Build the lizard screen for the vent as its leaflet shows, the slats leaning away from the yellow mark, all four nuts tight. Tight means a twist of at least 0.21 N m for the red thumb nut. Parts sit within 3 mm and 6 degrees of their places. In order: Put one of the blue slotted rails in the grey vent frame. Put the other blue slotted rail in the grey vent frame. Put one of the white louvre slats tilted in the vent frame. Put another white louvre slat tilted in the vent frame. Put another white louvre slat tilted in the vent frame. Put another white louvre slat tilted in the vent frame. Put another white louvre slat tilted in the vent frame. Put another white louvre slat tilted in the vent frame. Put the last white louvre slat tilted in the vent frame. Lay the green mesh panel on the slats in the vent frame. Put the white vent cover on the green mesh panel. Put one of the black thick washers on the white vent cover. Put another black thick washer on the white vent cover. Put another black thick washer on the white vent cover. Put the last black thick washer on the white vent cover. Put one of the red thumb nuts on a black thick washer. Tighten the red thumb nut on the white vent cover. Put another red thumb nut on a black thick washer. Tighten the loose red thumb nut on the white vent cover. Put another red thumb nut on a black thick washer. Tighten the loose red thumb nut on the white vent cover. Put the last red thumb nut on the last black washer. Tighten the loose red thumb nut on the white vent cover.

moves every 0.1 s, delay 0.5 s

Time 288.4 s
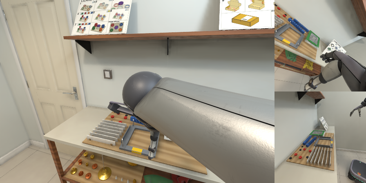C520 R520559311500600500565500576080t513490603i518589604m503590605r489590602e543518227 E541520

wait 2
Ri501500500r500491501
Rm501500500r500464495
Ri502500500m502500500r502446473
Rr502457456
Rr502481461
Rr501497479
hold
Rr500500497
R502500500
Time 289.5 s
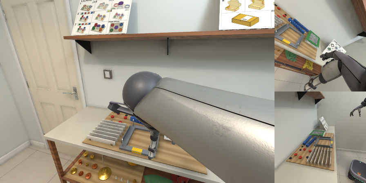C520 R520559311500600500565500576080t513490603i519589604m505590605r490543587e543518227 E541520

R511500500501501499500
R528501501502502499500e517500495
R549504500502503498500e531502491
R570510498503504497500e545505487
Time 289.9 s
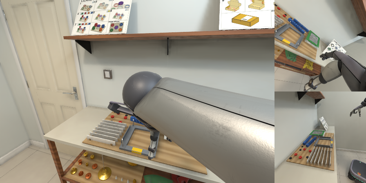C520 R520558311500600500565500576080t513489603i520589604m505590605r492533557e543518227 E541520

R587519494502504497500e556509482
R598530488502504497500e564514477
R601543480501503497500e569521472
R597556473499502498500e570529468
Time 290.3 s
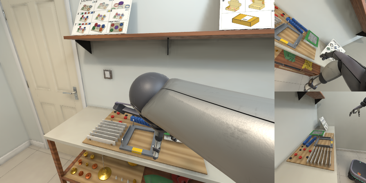C520 R525559311501600501566499575080t513489603i520589604m505590605r492534555e545517226 E541520

R586566466498500499500e567536465
R571572463497498501500e560540464
R553572461497496502500e551541464
R536566463497495503500e541539467
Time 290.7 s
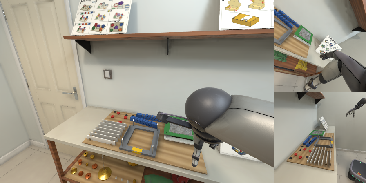C520 R552565309504600504569495572080t513489603i520589604m505590605r492534555e560520221 E541520

R522556468498495503500e531534472
R511542475499496503500e522527478
R505527484e513518486
hold
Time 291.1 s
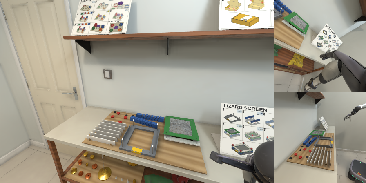C520 R581588298504600502569496572080t513489603i520589604m505590605r492534555e586533208 E541520

hold
hold
hold
hold
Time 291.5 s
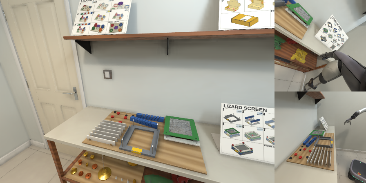C520 R587603289501600500565499576080t513489603i520589604m505590605r492534555e593541201 E541520

hold
R498499500
R497499501
hold
R498499501
hold
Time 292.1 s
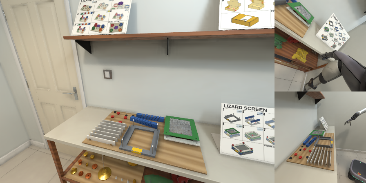C520 R587605288500600500565500576080t513489603i520589604m505590605r492534555e595544199 E541520

hold
B501501501
B504505504
B509512509
B515521515
B520529521
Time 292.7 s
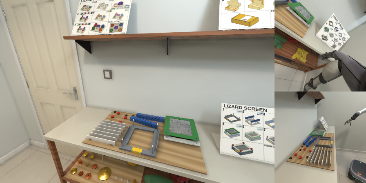C520 R587605288500600500565500576080t513489603i520589604m505590605r492534555e595543199 E541520

B525537527
B530543531
B533548535
B535552538
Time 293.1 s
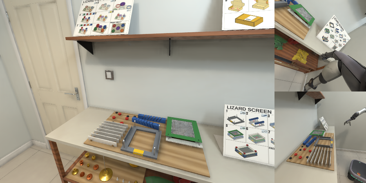C520 R587605289500600501565499576080t513489603i520589604m505590605r492534555e594543199 E541520

B537555541
B539558542
B540559542
B539558542
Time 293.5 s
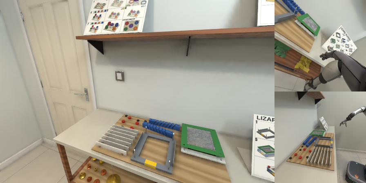C520 R587605288500600500565500576080t513489603i520589604m505590605r492534555e595543196 E541520

B538555541
B536553539
B533549536
B530543532
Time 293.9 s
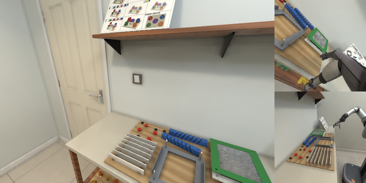C520 R587605288500600500565500576080t513489603i520589604m505590605r492534555e594543200 E541520

B526537527
B521530522
B516522517
B510514511
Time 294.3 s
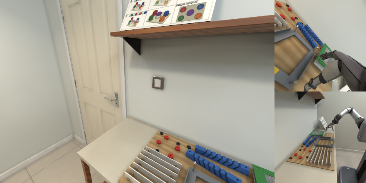C521 R587605288500600500565500576080t513489603i520589604m505590605r492534555e595543195 E541520

B505507505
hold
hold
hold
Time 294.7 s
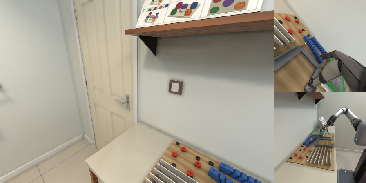C521 R587605288500600500565500576080t513489603i520589604m505590605r492534555e595543196 E541520

hold
hold
E494503
E475513
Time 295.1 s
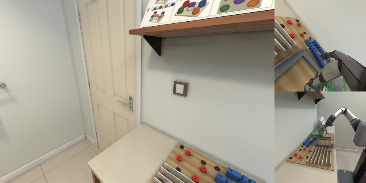C520 R587605288500600500565500576080t513489603i520589604m505590605r492534555e595543199 E541520

E445529
E412546
E382562
E361573
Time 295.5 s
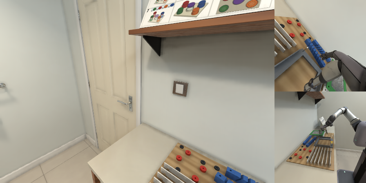C521 R587605288500600500565500576080t513489603i520589604m505590605r492534555e595543199 E541520

E351578
E354577
E369569
E394556
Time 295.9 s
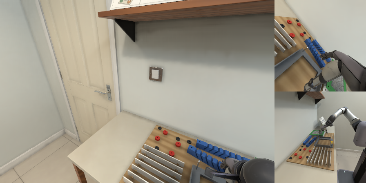C528 R569602307500600500545500589080t513489603i520589604m505590605r492534555e598540223 E527527

E428538
hold
hold
hold
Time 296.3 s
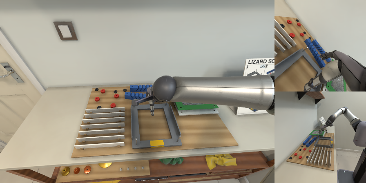C546 R510594333500600500485500599080t513489603i520589604m505590605r492534555e582532281 E492546

hold
hold
hold
hold
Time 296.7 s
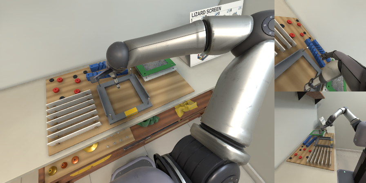C556 R478591333500600500456500590080t513489603i520589604m505590605r492534555e562529305 E474555

R496502505500501500500t500508501i500489501m500492500
R493506511500502500500t500512501i500485501m500488500
R488511522500503500500t500512501i500487500m500488500
R484516530500504500500t500512500i500489500m500488500
R481519536500505500500t500511500i500495500m500489500
R480520538500506500500t500505500i500495500m500495500
R480520539500506500500t500501500i500499500m500499500e469512515
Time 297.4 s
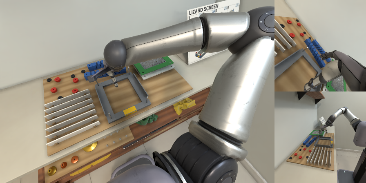C556 R477591333500600500455500589080t513491604i520586605m505588605r492534555e561529306 E473556

R480520539501506500500t500509499i500495499m500496499r500500499e469514515
R480520539501506500500t500502500i500499500m500498500r500500501e469516515
R480520539501506500500t500509499i500495499m500495499r500500499e467516513
R480520539501506500500t500498500i500501500m500500501r500500501e467518512
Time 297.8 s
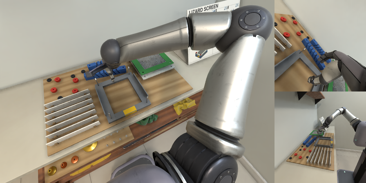C556 R473595341500600500459500591051t513507605i520570605m505572605r492534555e555530309 E473556

R480520537501506500500
R483517532501505500500
R487513524500504500500
R492507514m500500499
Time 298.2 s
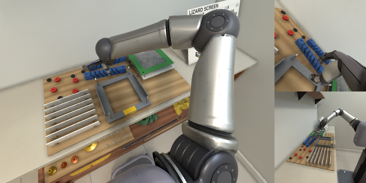C556 R466602355500600500466501594041t513513604i520567605m505568605r492534555e542535314 E473556

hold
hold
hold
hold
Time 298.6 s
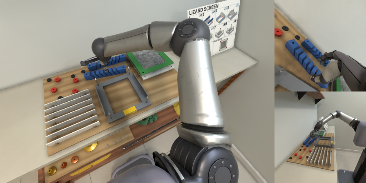C556 R461608366500600500471501596042t513512604i520567605m505568606r492534556e534539317 E473556

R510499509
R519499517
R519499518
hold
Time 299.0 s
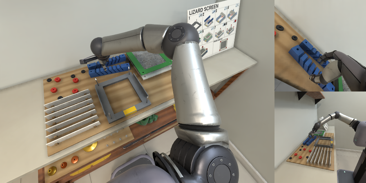C556 R459610370500600499473501596043t513512604i520567605m505568605r492534556e531542318 E473556

R505499504
hold
R500499499501501500500
hold
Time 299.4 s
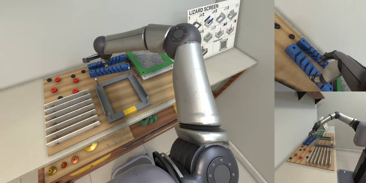C556 R462610373500600499473501596043t513512604i520567605m505568605r492534556e533542318 E473556

hold
R499499498500500500500
R499500498
R499510498
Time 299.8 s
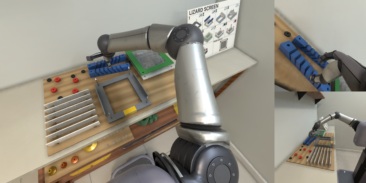C556 R464610375500600499473501596043t513512604i520567605m505568605r492534556e534543318 E473556

R500520498e499511504
R500526498
R500525499
R500517499
hold
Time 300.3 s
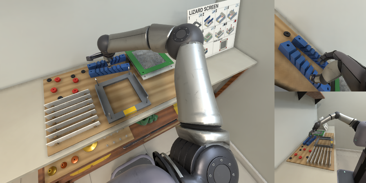C556 R464610375500600500474500597043t513512604i520567605m505568605r492534556e534543318 E473556

hold
hold
hold
Rt500504500i500496500m500496500
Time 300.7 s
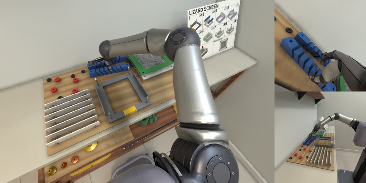C556 R464618375500600500474500597043t513512604i520567605m505568605r492534556e533546319 E473556

Rt500505500
Rt500505500i500496500m500496500
Rt500504500i500496500m500496500
Rt500504500i500496500m500496500
Ri500496500m500496500
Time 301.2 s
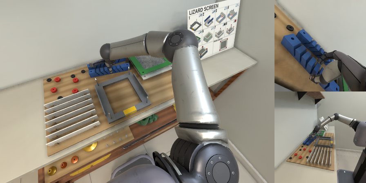C556 R464619375500600500474500597043t513512604i520567605m505568605r492534556e533547320 E473556

Rt500504500i500496500m500496500
Rt500504500i500496500m500496500
Rt500504500i500496500m500496500
Rt500502500i500499500m500499500r500500499
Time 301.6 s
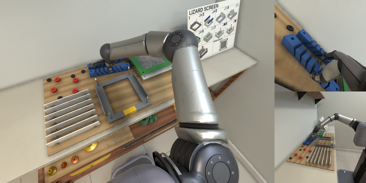C556 R464619375500600500474500597032t513517604i520562605m505562605r492534556e533547320 E473556

Rt500508498i500498499m500498499r500500498
Rt501514497i499495499m500495498r500500497
Rt501514496
R499497499t501514497i499492499m500493498r500500498
R500492499t501514496i499492498r500500498
R500481498500501500500m500492498r500500498
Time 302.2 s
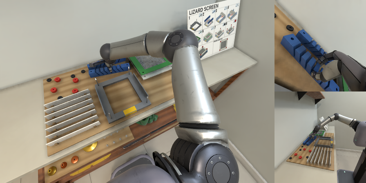C556 R464619375500600500474500597025t513520605i520558605m505558605r492534555e533547320 E473556

R502469497500502500500r500500498
R503458495500503500500
R505450493500506500500r500500498e511480492
R510448490501510500500e512477490
R515452485501516500500
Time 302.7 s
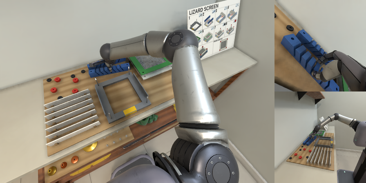C556 R464619375500600500474500597023t513522604i520558606m505558605r492534552e533546319 E473556

R522465481500522500500r500501498
R525479476500526500500
R528490475500528500500
R529495474500529500500
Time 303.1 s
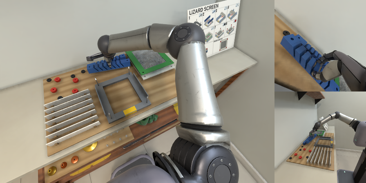C556 R465608374500600500477500597023t513521604i520557605m506557605r492534550e535541317 E473556

R529497474500530500500r500501499e508488492
R529498474500530500500e507490493
R529499474500530500500e507492494
R530500474500530500500
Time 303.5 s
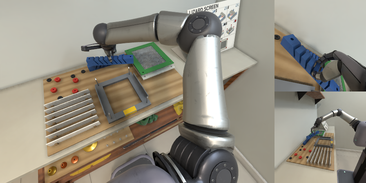C556 R471596369500600500497500600023t513521604i520557605m506557605r492535548e539534314 E473556

R530500474500530500500
R530499474500530500500
R529499474500530500500
R529499474500530499500e507496495
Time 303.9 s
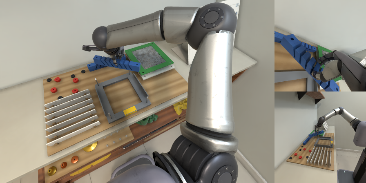C556 R482595360499600500533500594023t513521604i520557605m506557605r491536547e542529310 E473556

R529501474500530499500
R528503475500529500500
R523506479500524500500
R516508484500518500500
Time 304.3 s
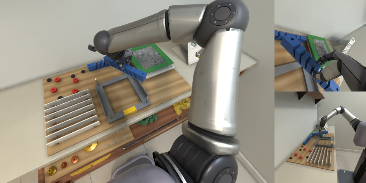C556 R490595354498600501558500581023t513521604i520557605m506557605r491536547e544527309 E473556

R509507490
hold
hold
hold
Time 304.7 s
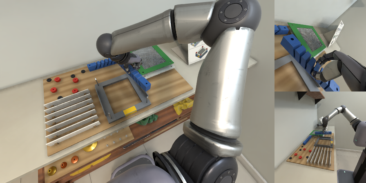C556 R499596346499600501581500558023t513521604i520557605m506557605r491536547e547525307 E473556

hold
R500503499500501499500
R501507500500501498500
R501509500
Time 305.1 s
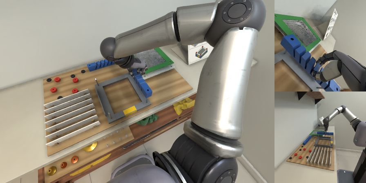C556 R504598342499600502589500545023t513521604i520557605m506557605r491536547e548525307 E473556

R500509500
hold
hold
hold
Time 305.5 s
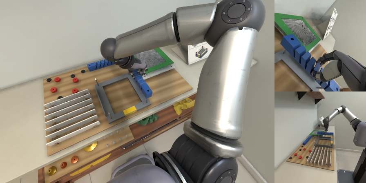C556 R504599342499600501590500544023t513521604i520557605m506557605r491536547e548525307 E473556

hold
R499501499e502504503
R499503499e502504503
R500503499
